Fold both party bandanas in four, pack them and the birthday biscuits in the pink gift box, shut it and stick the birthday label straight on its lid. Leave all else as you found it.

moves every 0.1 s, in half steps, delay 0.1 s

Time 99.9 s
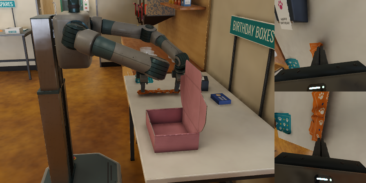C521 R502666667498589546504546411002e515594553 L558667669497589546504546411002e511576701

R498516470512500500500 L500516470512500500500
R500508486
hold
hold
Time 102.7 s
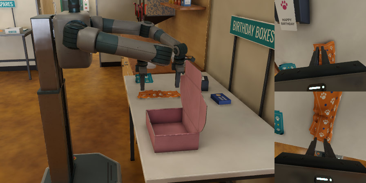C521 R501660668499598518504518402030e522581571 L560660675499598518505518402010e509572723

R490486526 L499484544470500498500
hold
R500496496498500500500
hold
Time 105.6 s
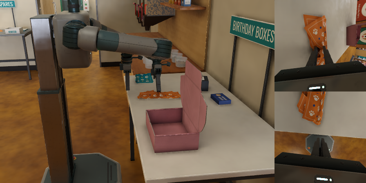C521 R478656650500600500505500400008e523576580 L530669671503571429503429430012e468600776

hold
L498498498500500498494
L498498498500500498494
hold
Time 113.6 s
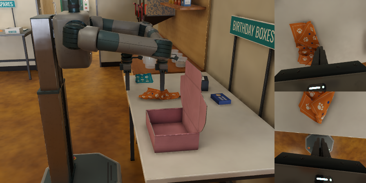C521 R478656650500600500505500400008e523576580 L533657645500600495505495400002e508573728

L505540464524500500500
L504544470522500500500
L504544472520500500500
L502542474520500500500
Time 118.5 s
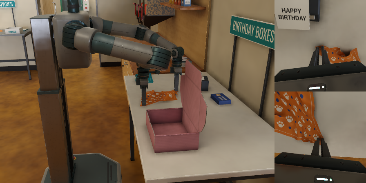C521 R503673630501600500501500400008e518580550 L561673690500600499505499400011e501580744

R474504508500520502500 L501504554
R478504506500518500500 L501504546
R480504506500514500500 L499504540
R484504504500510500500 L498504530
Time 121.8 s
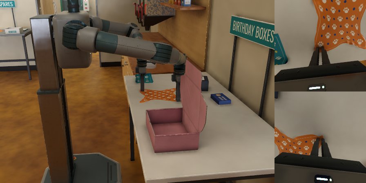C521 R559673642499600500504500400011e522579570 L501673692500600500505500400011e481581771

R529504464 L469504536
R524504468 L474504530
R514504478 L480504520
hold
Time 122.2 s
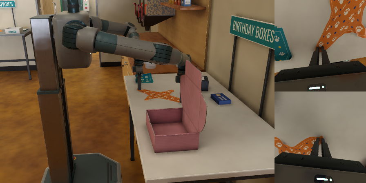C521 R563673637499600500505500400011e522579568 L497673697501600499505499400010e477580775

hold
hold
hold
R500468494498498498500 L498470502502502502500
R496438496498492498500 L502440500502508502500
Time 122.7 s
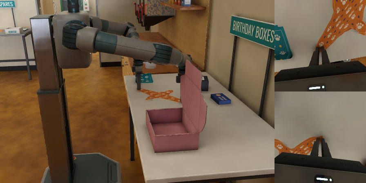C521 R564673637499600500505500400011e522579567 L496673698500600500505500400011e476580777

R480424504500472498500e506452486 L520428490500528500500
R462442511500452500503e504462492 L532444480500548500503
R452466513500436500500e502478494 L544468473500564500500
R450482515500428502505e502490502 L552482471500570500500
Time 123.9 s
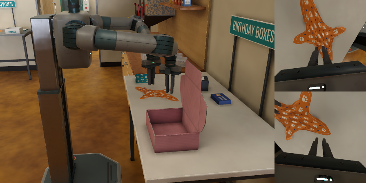C521 R543660644501600500590499457019e523569564 L519661687500600500414500449017e491566764

R427498557500428502500 L552492471500572498500
R423500569500432502500e505502562 L548492473500570498500
R441502557500454500500e505498556 L534496482500550498500
R468500530500476500500e503496534
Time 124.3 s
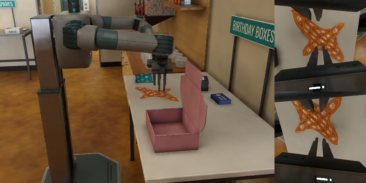C521 R531660654500600500600500499019e523569571 L528660682500600500401500489020e495565757

Re500504510
hold
hold
hold
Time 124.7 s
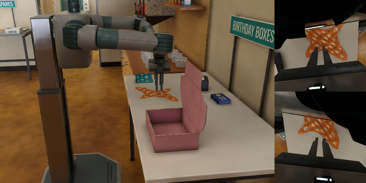C521 R528660656500600500600500505019e524568575 L529660682500600500400500496020e496565755

R498498498 L498498500
R498502500500508500505 L494502506500508500505
R500508500500524500500 L486508514500524500500
R502516502500538500505 L480516522500538500504
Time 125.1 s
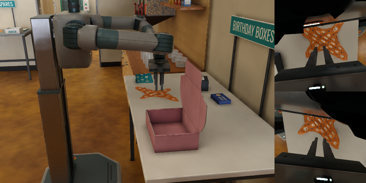C521 R529660656500600500600500502024e524568575 L529660682500600500400500498025e496565756

R502520502500546500500 L476520526500546500500e488504516
R500520504500548498505 L476520528500548500504
R500520502500548498500 L476520528500548500500
R502526502500546500503 L478526526500544500503
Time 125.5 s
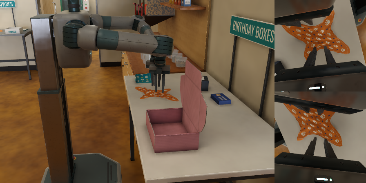C521 R529664657500600500597500475033e523571576 L525664687500600500403500525033e494565759

R502536502500540500500 L478536524500540500500
R500544502500530500500 L484544516500530500500
R498546500 L490544508500518500500
R500534494502502500500 L498534504502502500500
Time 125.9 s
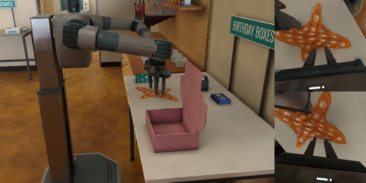C521 R530671657500600499588500453036e522578577 L522672691500600499412500547036e491569763

R500520486502490500500 L504518506502490500500
R502506476500482498500e502494486 L508506510500480500500
R502502470500476500500 L510504514500476500500e496502506
R502502470500474500500 L512504516500474500500
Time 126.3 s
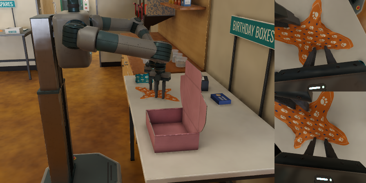C521 R530673655500600500591500459036e522579576 L523673692500600500409500541036e491570763

R504502470500474500500 L512504516502474500500
R502502470498476500500 L510504514502474500500
R502502468498476500500 L510504516502474500500
R500502474498480500500 L508504514500478500500
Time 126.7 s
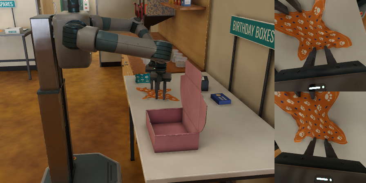C521 R530673651500600500596500473036e522577571 L525673695500600500404500527036e490570764

hold
hold
hold
hold
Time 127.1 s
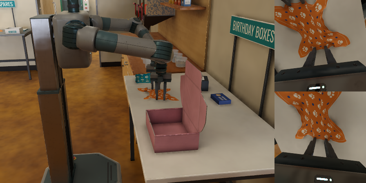C521 R531673649500600500598500480036e522577569 L526673696500600499402500520036e489571765

hold
hold
R500490492500496500500 L498490506502496500500
R500476484500492500500 L500474514502492500500
R502448470500482500500 L500446532500482500500
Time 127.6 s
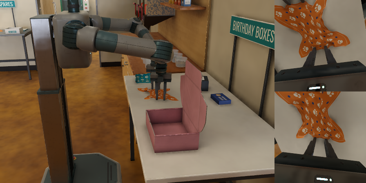C521 R531672648500600500598500482036e522576568 L526672697500600500402500518036e489570765

R499424456500474500500 L501424550500474500500
R499408448500466500500 L499410562500466498500
R501410448500466500500 L499414562500466500500e463450543
R501438462498476500500 L501438542500476500500
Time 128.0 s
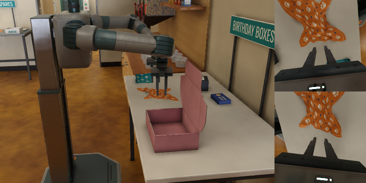C521 R531660641500600501600500497036e522569561 L527661705501600500400501503036e484565772

L500470520
L498492504
hold
R498498498 L498498500502500500500
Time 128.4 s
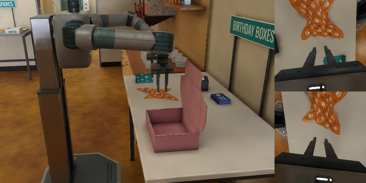C521 R532655637500600500600500504036e522564557 L527655710500600499400500495036e480560776

hold
L498498498
hold
hold
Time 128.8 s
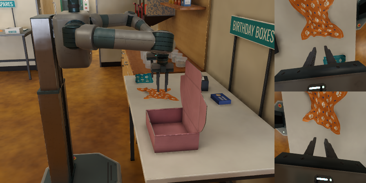C521 R531655637500600500600500504036e522563557 L527655710500600500400500495036e480559775

hold
L500498496
hold
hold
hold
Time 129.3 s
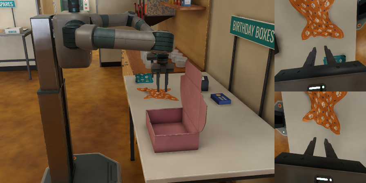C521 R531655637500600499600500504036e522563557 L527655709500600500400500495036e481559775

R480500518502524500505 L512498482500476500505
R465500539502550500510e507506536 L525500464500450500510
R451500555500568500500 L535500447500432500500
R451500557500572500504 L537500443500426500505
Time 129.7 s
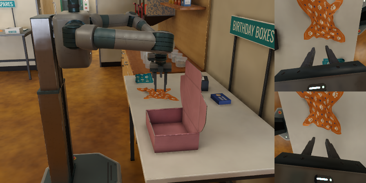C521 R528655641500600500599500487046e522564559 L530655706500600500402500478046e483560773

R447500557500574500500 L537500443500426498500
R447500555500574500505 L535500443500426498504e543510445
R447500555500574500500 L537500443500426498500e541508445
R449500557500574500505 L537498443500426500505e539506445
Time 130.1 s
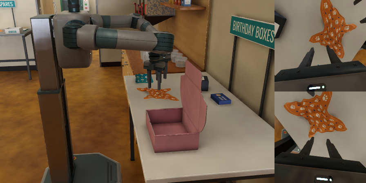C521 R519655652500600500584500445055e523566568 L537656696500600500422500438055e490562765

R449502557502574500500 L537500445500426500500e539512441
R449500557502574500505 L537500445500428500505e537510441
R449500555500574500500 L537500443500428498500
R447500555500574500505e497516560 L537500443500426498505
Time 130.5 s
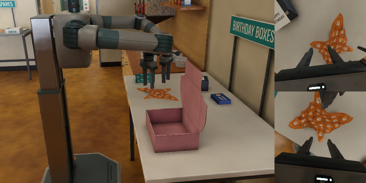C521 R511656662500600500552500414065e524569579 L544656687499600500456500410065e497563755

R447500557500574500500 L537500445500426498500
R451500555502570500500 L535500449500430500500
R465500537502548500500 L523500464500452500500
L512498480
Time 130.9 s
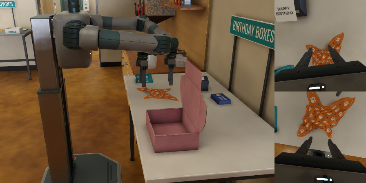C521 R501656672500600500508500400070e522573592 L551656677499600500502500400070e503565743

R494498502500508500500
hold
L498498498500500498500
L498498500
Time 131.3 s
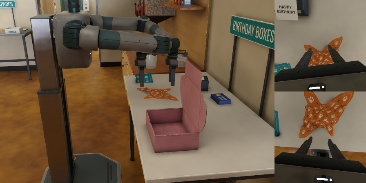C521 R501656673500600500504500400070e522573593 L551656676500600500505500400070e503565742

hold
R500500494500496500503 L498498502500504500503
R510500478500476500500 L494500518500524500500
R519502458500454500500 L491502538500548500500
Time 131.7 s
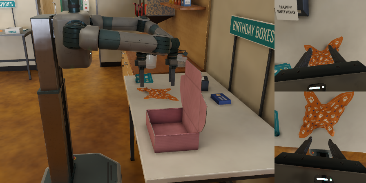C521 R501656672500600499506500400073e522573593 L551656677500600500503500400073e503565743

R527502444500438500500 L489502552500566500500e483498536
R529504440500432500504 L489504558500572500505e481496538
R531502440500430500500 L487504556500572500500
R531504438500432500500 L487504556500572500500
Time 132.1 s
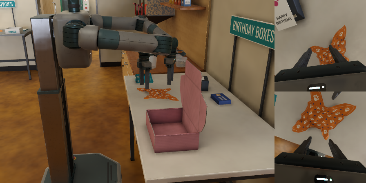C521 R506657663500600500541500409077e523572584 L550657686500600500466500406078e500565749

R535506439500432500500 L485506550500572500500
R541508443500432500507 L483510542500572500505
R559512451500432500500e499486450 L478514532502572500500
R577516459500434500505 L476518524502572500500e488502518
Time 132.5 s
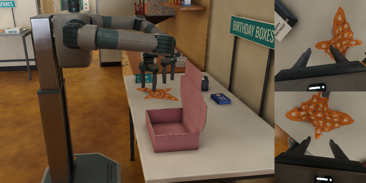C521 R513658653500600500574500433084e523569573 L547659694500600499429500429083e496565756

R598522475500440500500 L474520514502572500500
R610526486500446500506 L472522508500572500504
R616532494500452498500 L470524504500572500500
R612534498500456498500 L470530502500570500500
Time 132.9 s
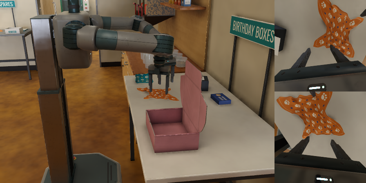C521 R530663649499600500593501463095e523569569 L543663697500600500406500466087e493566760

R586542499500466498500e498526524 L476540500500556500500
R554550499500480498500e498528526 L482552498500540500500
R522550500 L488552500500522500500
R506540500500496498504 L494542500500510500505
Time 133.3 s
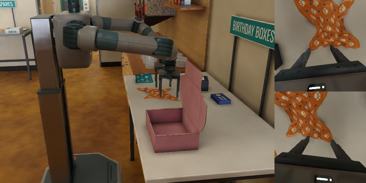C521 R544671649499600500598501481095e523573572 L539671698500600500400500498087e492569761

R500522496502496498500 L500522502500500500500
R500510488500494498503 L502510504500498500506
R502508482500494500500 L504510506500496500500
R504508480498494500503 L506510510502496500504
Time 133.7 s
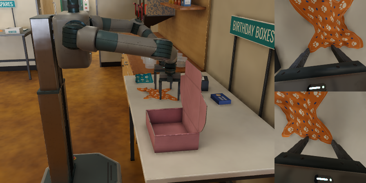C521 R545673649500600500599500484102e523575572 L539673698500600499400500500096e492572760

R504508480500494500500 L508510512
R504508480498492500503 L506510512502496500504
R504508478498492500500 L506510512
R502508480498492500504 L506510512500496500504
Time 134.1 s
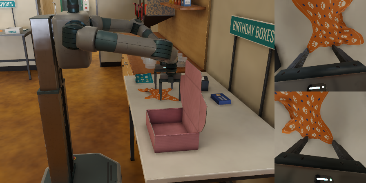C521 R546673646500600501599500488108e522575570 L541674699500600500400500499104e492572760

R502508478498494500500 L506510514502496500500
R502508478498494500503 L506510512502496500504
R504508478498494500500 L506510512502496500500
R502508478498492500503 L506510512502496500504
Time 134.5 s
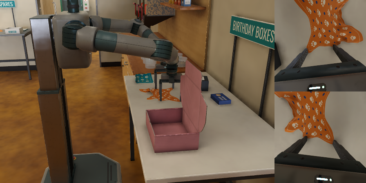C521 R546673643500600501600500492115e522575568 L542674700500600499400500497112e492572761

R502508478498492500500 L506510512502496500500
R502508478498492500504 L506510514502496500505
R504508478498492500500 L506510514502496500500
R504508478498494500503 L504510514502496500504
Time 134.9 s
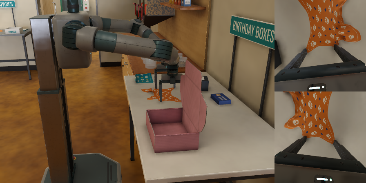C521 R547673641500600501600500497121e522575565 L544674702500600499400500495120e492573761

R504508478498494500500 L504510514502496500500e502502496
R502508478498494500500 L504510514502496500500e502502496
R500508482 Le502504496
hold
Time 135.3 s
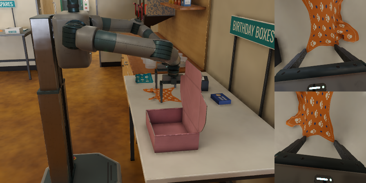C521 R548673638500600501600500501124e522575563 L545674703500600499400500493124e492572761

L500510506
L500510506502498500500
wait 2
R500508490 L498510508
R500508488498498500500 L498510512502500500500
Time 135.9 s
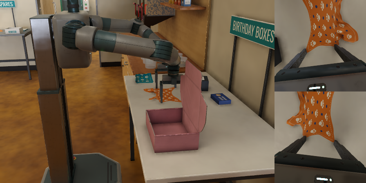C521 R548673638500600501600500501124e522575562 L545674703500600499400500493124e492572761

R500508484 L498510514
R500508484498498500503 L498510516502500500503
R500508484498498500500 L498510516502500500500
R500508484496498500503 L498510516
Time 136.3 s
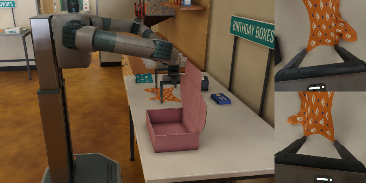C521 R548674636500600501600500502126e521575561 L545674704500600499400500494126e491572762

R498508484 L498510516502502500500
R498508484496498500500 L498510516
L498510516
hold
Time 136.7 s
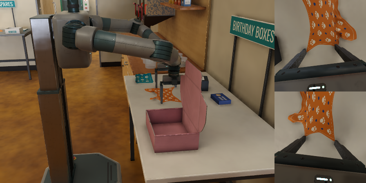C521 R548674635500600501600500503128e521574560 L545674706500600499400500495126e491572763

hold
hold
hold
R498508496498500500496 L496510502504500500497
R496506502498498500492 L496508498504500500493
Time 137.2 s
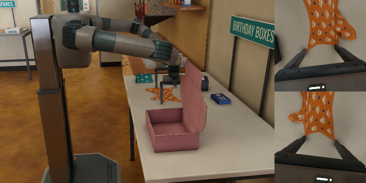C521 R548674635500600501600500504128e521574560 L545674706500600499400500495127e490572763

R496506506 L496508494
R496504508 L496506490
R496496506 L496498492500500500504
R494482504 L496484496
